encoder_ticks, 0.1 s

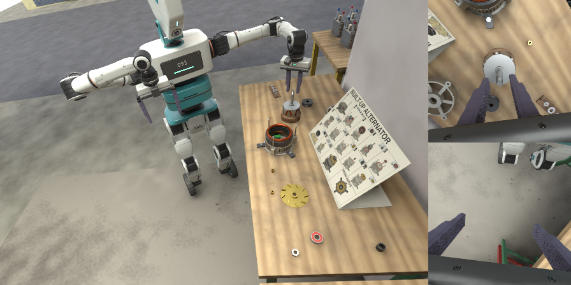R joints 119 46 -88 121 -61 98 -103, 332 -168 277, 0 0 -100, 0 100 0, 128. L joints 113 84 -102 103 -85 100 -34, 384 471 183, 0 0 -100, -79 -61 0, 38. Torso joints 398. Base. Camera 1207 -165 887, -69 15 -71, 37 92 -16
3399,2576,1042,3427,1351,3167,879,128,3333,3006,886,3218,1077,3187,1665,38,398,0,0,2048

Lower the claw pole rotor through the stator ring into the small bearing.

3399,2576,1042,3427,1351,3167,879,128,3289,3017,868,3228,1056,3127,1662,38,398,0,0,2048
